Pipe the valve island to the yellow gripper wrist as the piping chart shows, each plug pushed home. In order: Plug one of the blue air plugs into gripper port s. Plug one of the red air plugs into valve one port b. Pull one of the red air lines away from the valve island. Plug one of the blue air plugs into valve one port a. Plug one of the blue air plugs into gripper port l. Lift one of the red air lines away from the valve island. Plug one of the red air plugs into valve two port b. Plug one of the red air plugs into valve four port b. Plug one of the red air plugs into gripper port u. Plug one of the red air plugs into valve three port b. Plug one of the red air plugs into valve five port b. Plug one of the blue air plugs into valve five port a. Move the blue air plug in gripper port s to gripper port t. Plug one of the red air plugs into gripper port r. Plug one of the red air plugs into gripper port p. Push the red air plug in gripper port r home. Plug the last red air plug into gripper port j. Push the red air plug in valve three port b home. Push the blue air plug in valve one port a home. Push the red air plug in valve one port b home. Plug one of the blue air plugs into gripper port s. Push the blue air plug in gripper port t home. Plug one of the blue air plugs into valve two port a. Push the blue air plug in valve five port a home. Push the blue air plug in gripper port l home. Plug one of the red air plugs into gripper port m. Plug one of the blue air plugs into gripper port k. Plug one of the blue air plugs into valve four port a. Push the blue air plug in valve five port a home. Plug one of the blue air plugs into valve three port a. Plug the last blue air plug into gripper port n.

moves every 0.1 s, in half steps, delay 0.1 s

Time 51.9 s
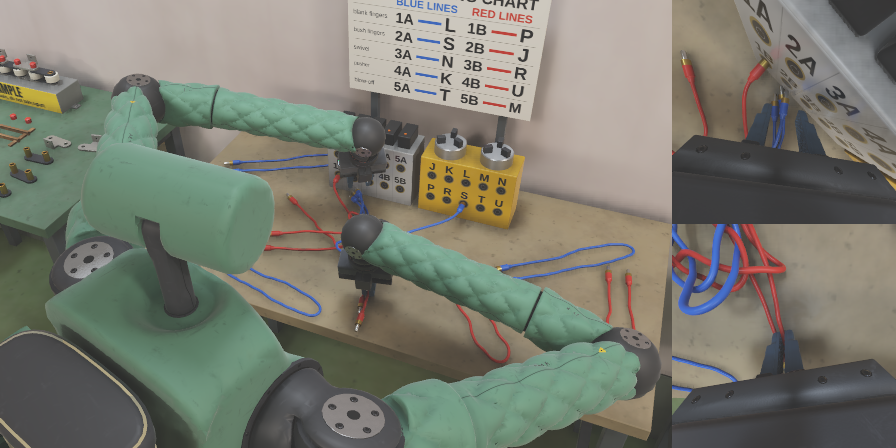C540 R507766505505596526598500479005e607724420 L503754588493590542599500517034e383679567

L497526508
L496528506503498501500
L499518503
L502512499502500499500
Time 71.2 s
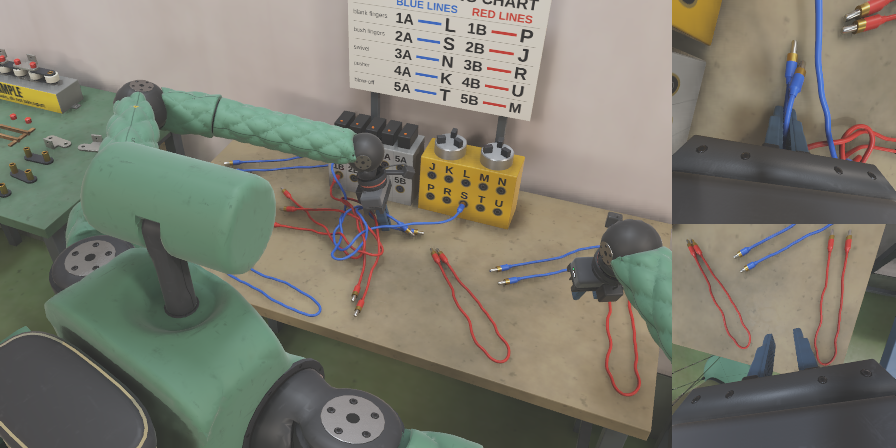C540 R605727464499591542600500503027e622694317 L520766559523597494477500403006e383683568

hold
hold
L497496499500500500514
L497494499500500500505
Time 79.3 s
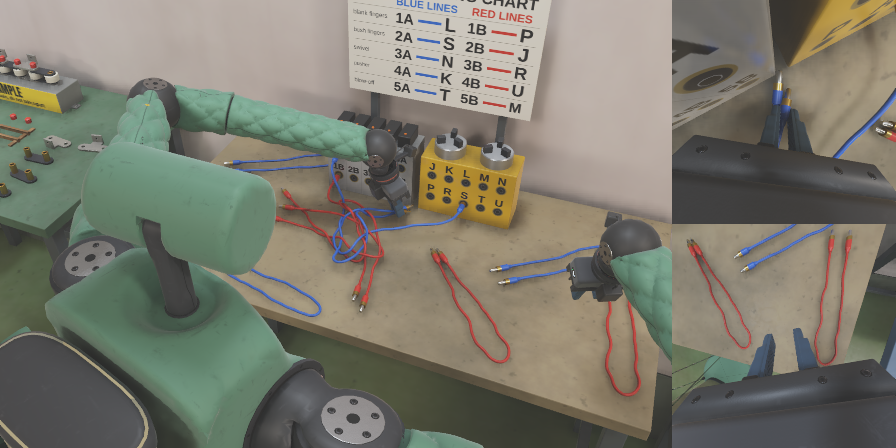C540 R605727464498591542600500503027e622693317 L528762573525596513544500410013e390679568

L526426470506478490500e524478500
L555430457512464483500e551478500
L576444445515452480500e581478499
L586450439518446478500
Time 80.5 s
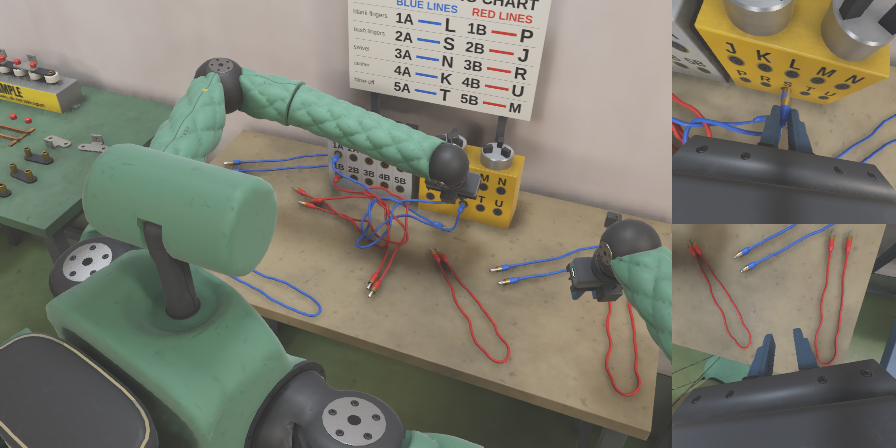C540 R605727464499591542600500503027e622694317 L561740557524579557592501460013e430671564

L503506512
L499498503500500500500
hold
hold
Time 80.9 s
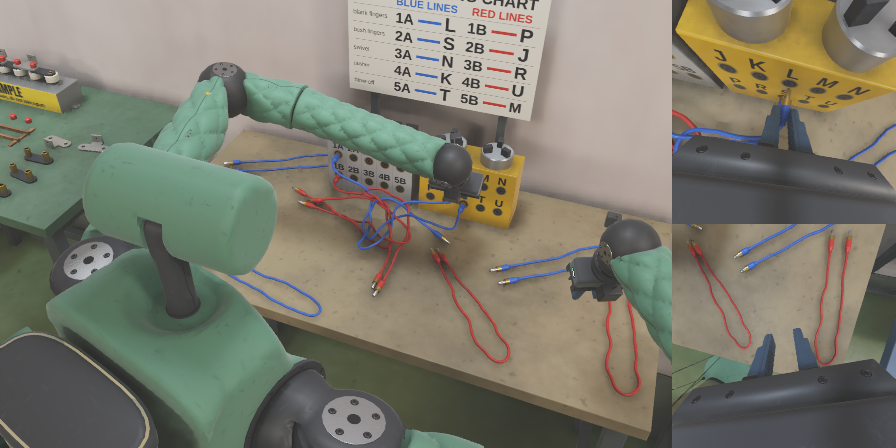C540 R605727464499591542600500503027e622694317 L563742559524578557592500461013e430672564

hold
hold
hold
L499498503
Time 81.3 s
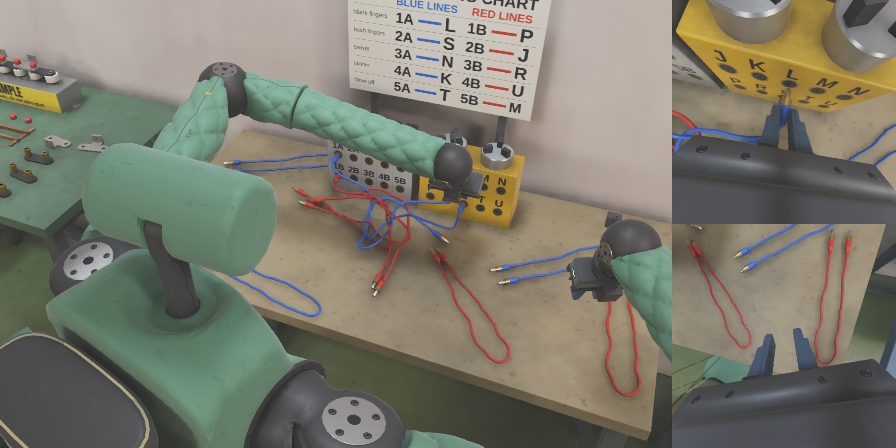C540 R605727464499591542600500503027e622694317 L563742560524578557592500461013e430672564

L501498506
L502500510
L501500511
L501498513
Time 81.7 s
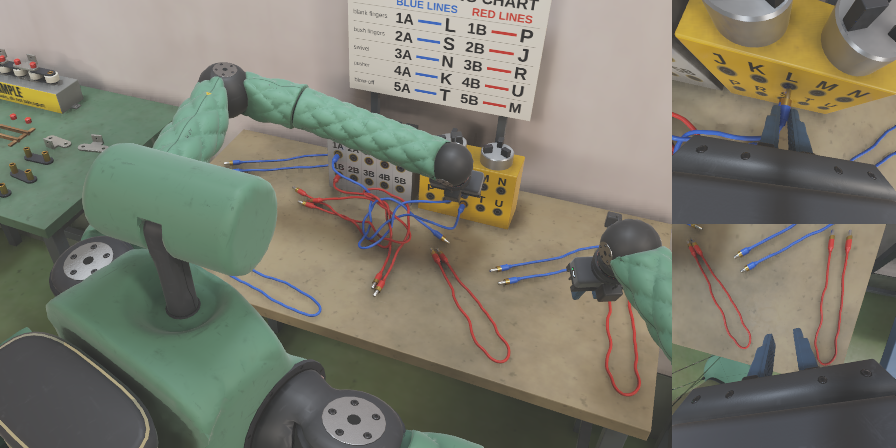C540 R605727464499591542600500503027e622694317 L563742561524578557592500461013e431672564

L503498512
L502498510e516506497
L502498510e514506498
L504498514e510504498
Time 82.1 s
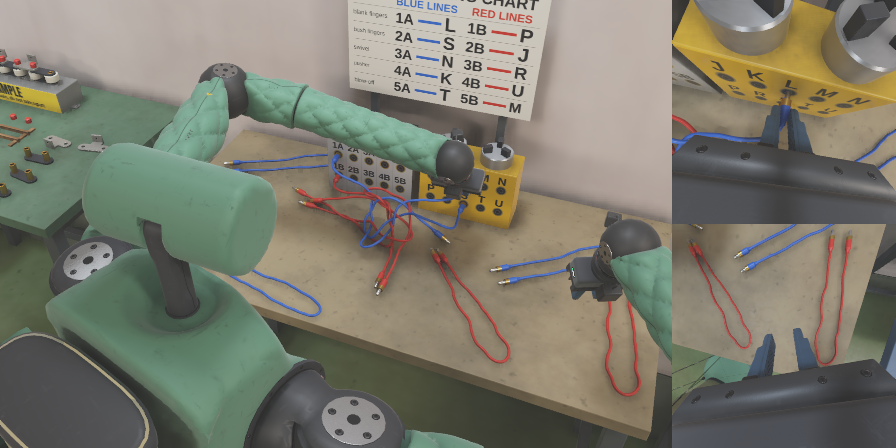C540 R604727464499591542600500503027e622693317 L564742563524579557592500461013e431672563

L504500514
L504498514
L505498515
L507500519
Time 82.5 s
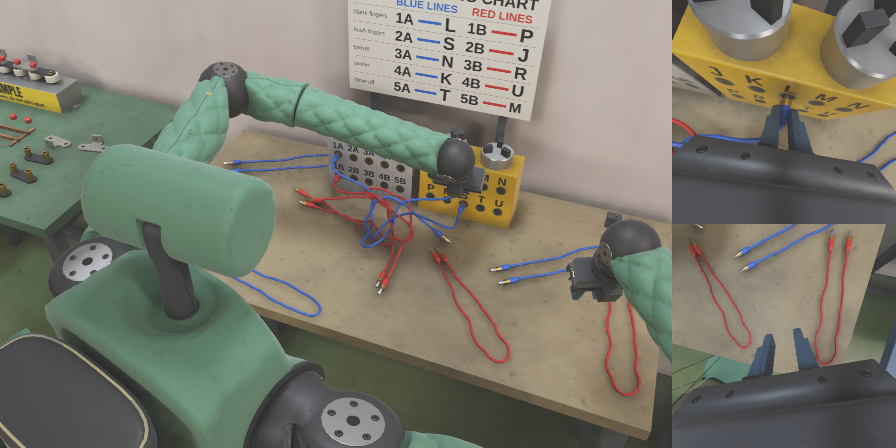C540 R604727464499591542600500503027e622694317 L565742564524579557592501461013e431671563

L506500517
hold
hold
hold
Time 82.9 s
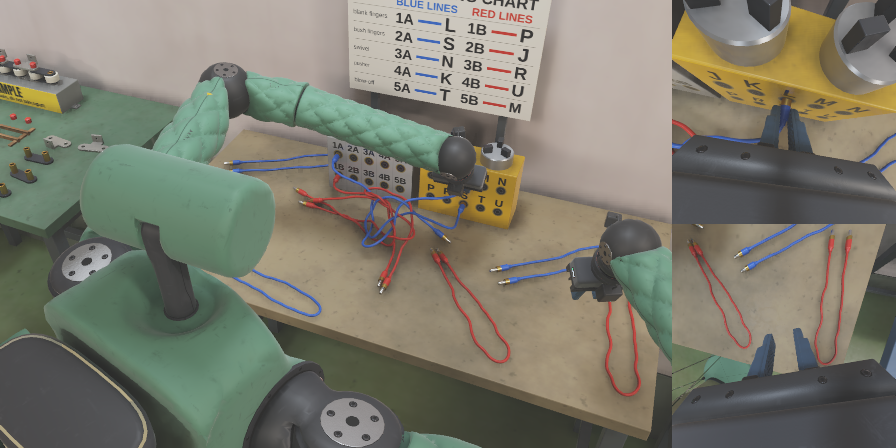C540 R604727464499591542600500503027e622694317 L565742565523579556592501461013e432672563

hold
L501498506
L497498499
L496498497
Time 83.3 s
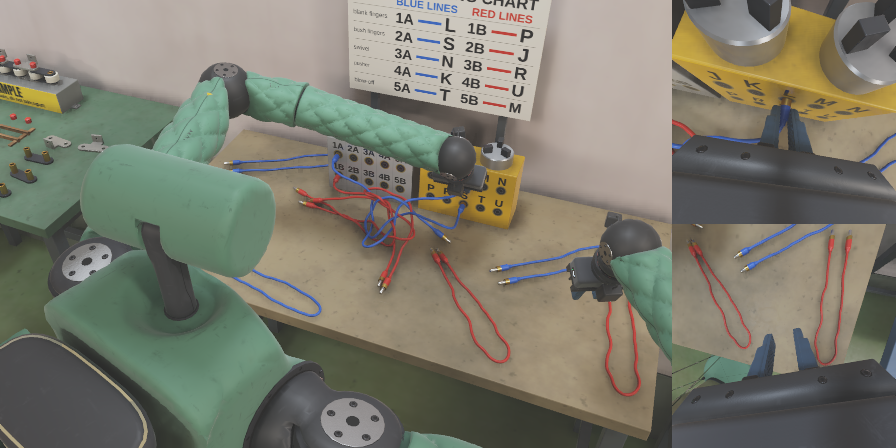C540 R605727464498591542600500503027e622694317 L565742565524579557592500461013e431672563

hold
hold
hold
L496496497
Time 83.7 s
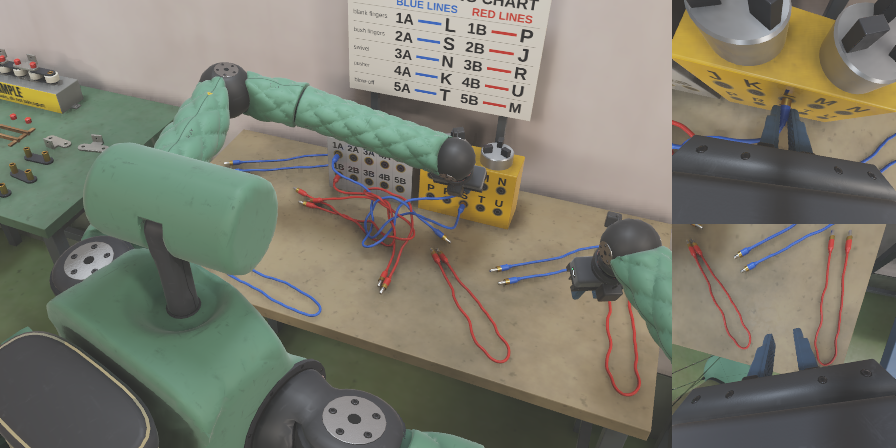C540 R605727464499591542600500503027e622694317 L565742565524578557592500461013e431672563

hold
hold
hold
L496496497500500500515
hold
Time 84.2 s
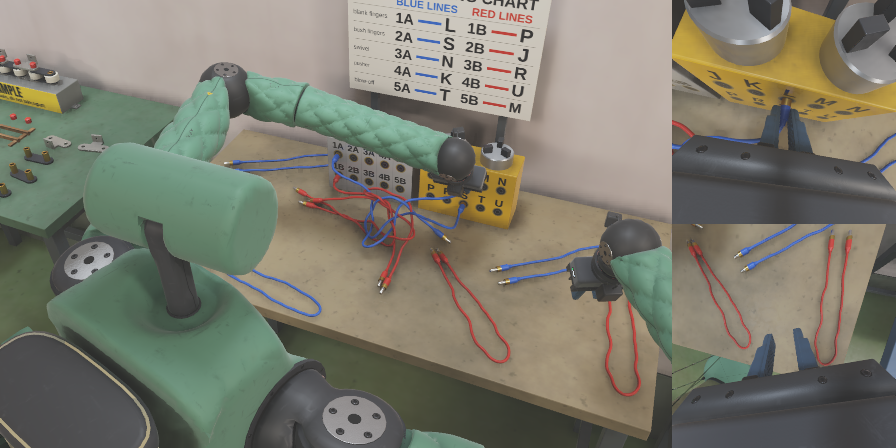C540 R605727464499591542600500503027e622694317 L565742565524578557592500461013e431672563

hold
hold
L494498501
L491484491
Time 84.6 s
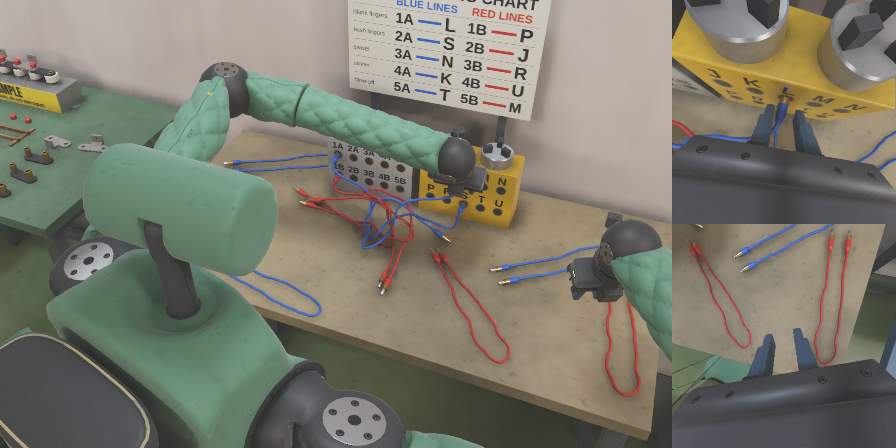C540 R605727463499591542600500503027e622694317 L565741564524578557592500461028e431672563

L485468478
L472458478497500499500
L456460486494500501500
L432474514491500504500e445490510
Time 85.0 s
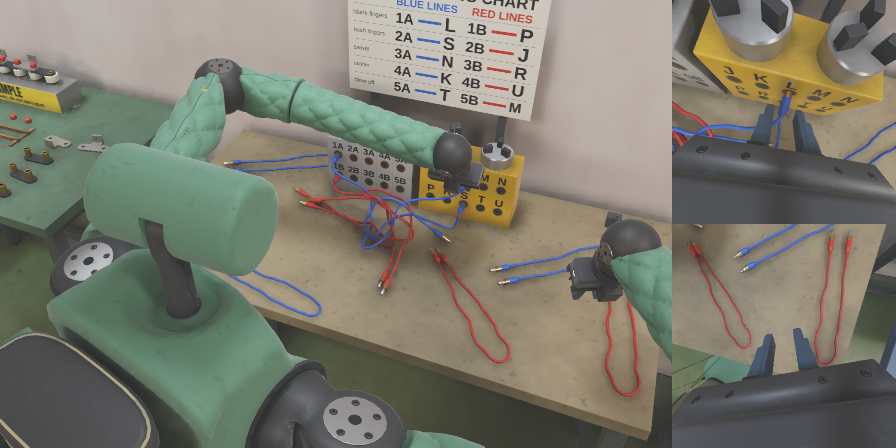C540 R605727464498591542600500503027e622694317 L560735561524580556592500461028e426669564

L411496542487500506500e425498513
L396510562484500508500e406512516
L391512569482502509500e398518513
L396512565482502509500e402518508
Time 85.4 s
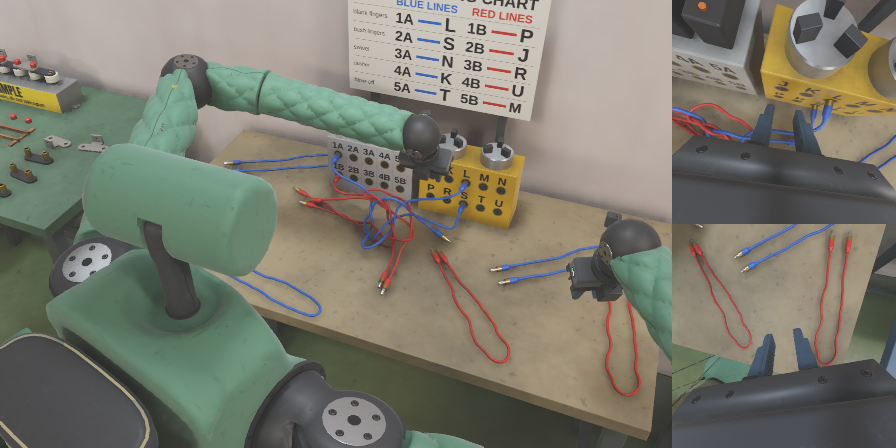C540 R604727464499591542600500503027e622694317 L540736572520586547592500460028e405669567

L411512555486500507500e420518504
L435522540489500505500e448520502
L457540527493500503500e477526502
L478552515e499528503
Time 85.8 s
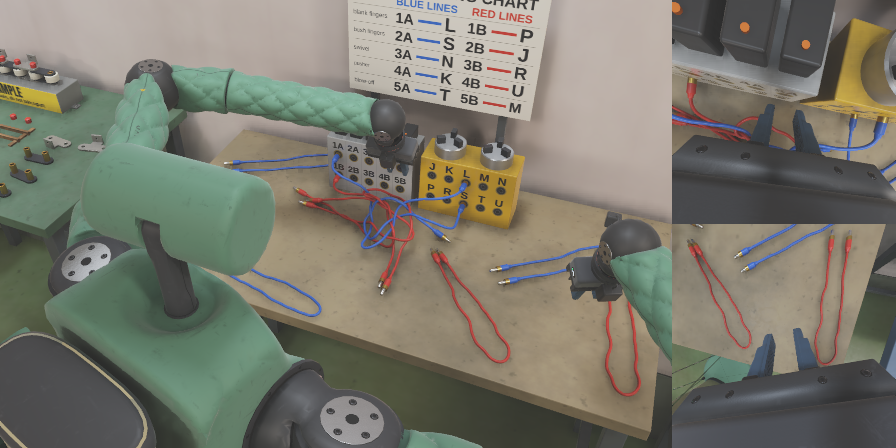C540 R605727463499591542600500503027e622694316 L526741581517590539591500460028e391672567

L492550506
L498532501
L498514501
L497516499
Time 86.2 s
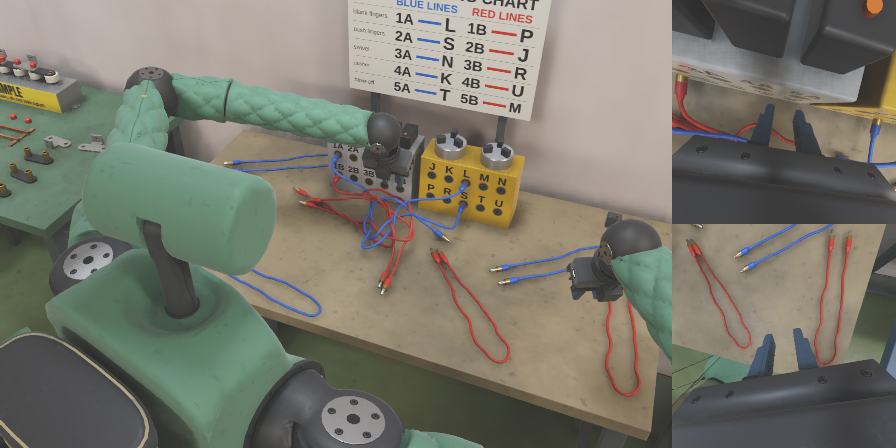C540 R605727464498591542600500503027e622694317 L525749582517591539592500460028e391676568

L496530500
L497544499
L497546499
L494540492e516518501
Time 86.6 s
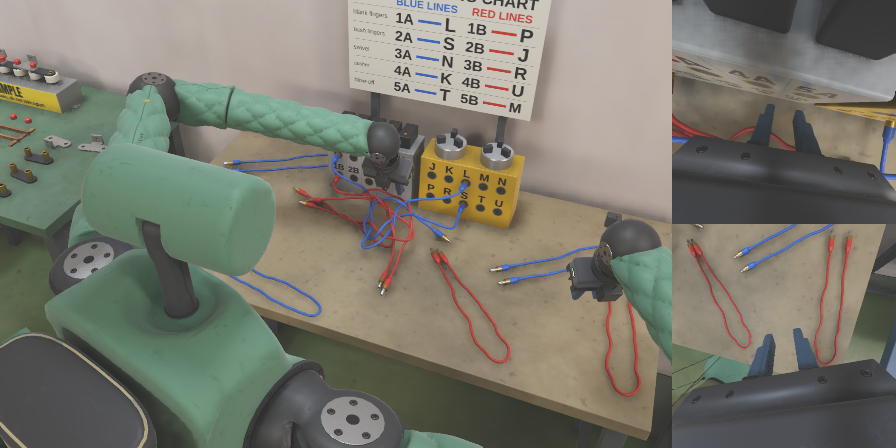C540 R605727464499591542600500503027e622694317 L525758582517591539592500460028e392680568

L489530481
L485516472
L481506465
L480500463
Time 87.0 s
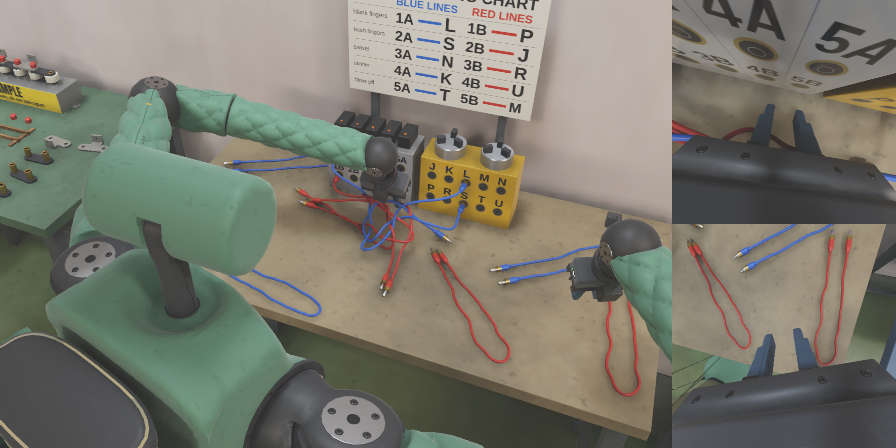C540 R605727464499591542600500503027e622694317 L522762577517591539592500460028e390681568

L482500462
L483500464
L483498464
L487498477e504502500
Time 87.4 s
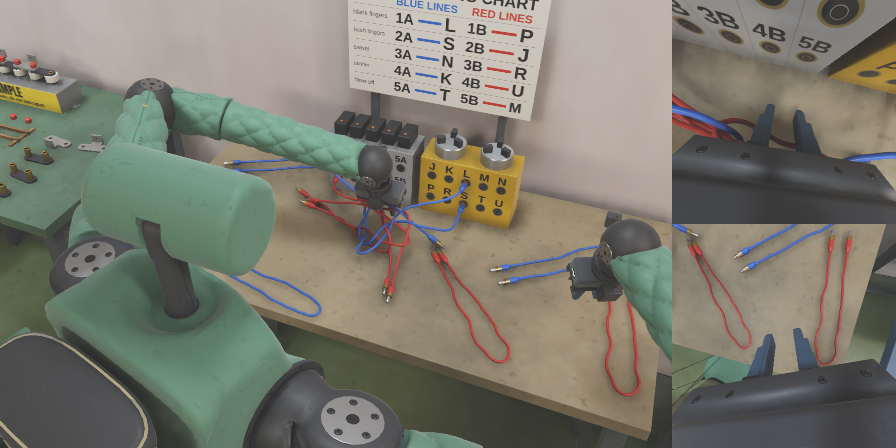C540 R605727464499591542600500503027e622694317 L519763569517591539591500460028e388682568

Le507496501
L498496496
hold
L496500497500500500497
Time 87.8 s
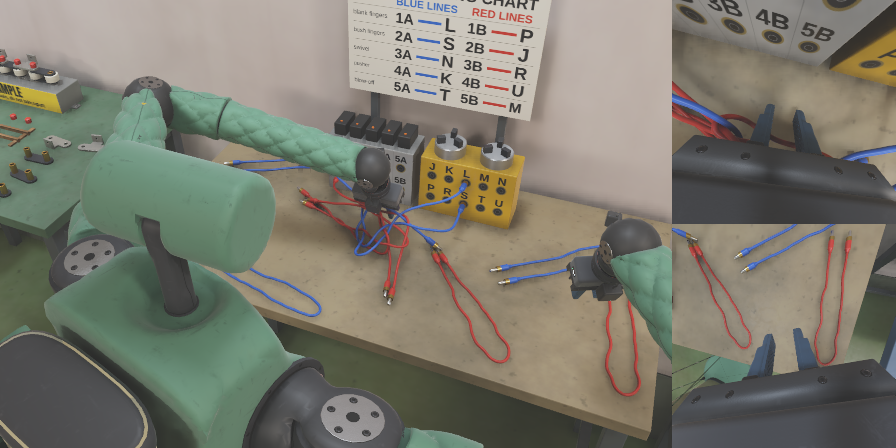C540 R605727464499591542600500503027e622694317 L519763568517591539591500460028e388681568

L497498499500500500509
hold
hold
hold
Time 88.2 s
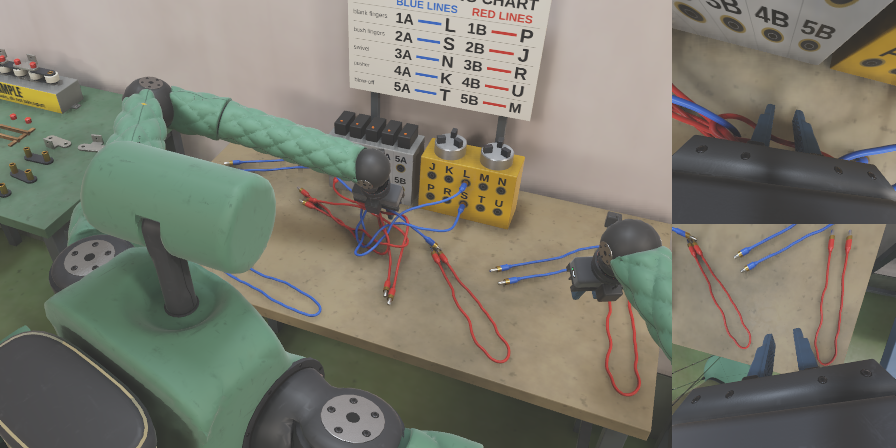C540 R605727464499591542600500503027e622694316 L519763568517591539591500459027e388681568

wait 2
L493496490
L489496481
L489498476
L490498478
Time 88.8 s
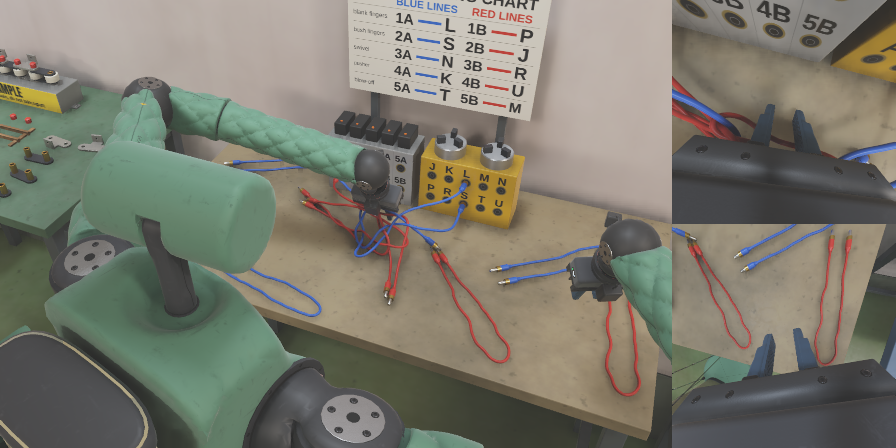C540 R604727464499591542600500503027e622694317 L517763565517591539591500459027e387682568

L492496484
L497492488500498500500
L497476484
L493454477
